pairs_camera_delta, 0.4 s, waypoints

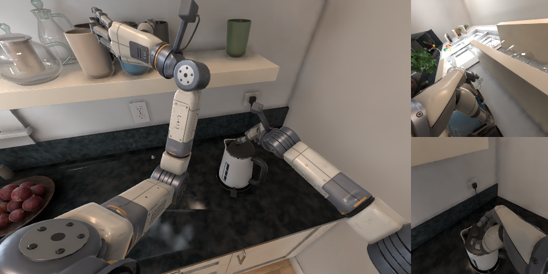R 145 -3 618, -52 25 82, 66 -49 57, 21, tips 15 21 124, 15 72 126, 6 43 75, -10 40 66, -21 39 59. L -183 -271 382, -34 -79 52, 91 -13 40, 96, tips 15 12 123, 21 -106 124, 4 -106 125, -13 -107 122, -28 -104 102. Camera 706, 0 -75 -66

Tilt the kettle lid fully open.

R: position x=-4 y=+10 z=+39 rotation rx=-1.4 ry=-0.4 rz=-3.6 grip=+1 thumb thumb_x=+0 thumb_y=+0 thumb_z=+0 index index_x=+0 index_y=+0 index_z=+0 middle middle_x=+0 middle_y=+0 middle_z=+0 ring ring_x=+0 ring_y=+0 ring_z=+0 little little_x=+0 little_y=+0 little_z=+0 | L: position x=+9 y=+8 z=+17 rotation rx=-6.5 ry=-2.6 rz=-15.9 thumb thumb_x=+0 thumb_y=+0 thumb_z=+0 middle middle_x=+0 middle_y=+0 middle_z=+0
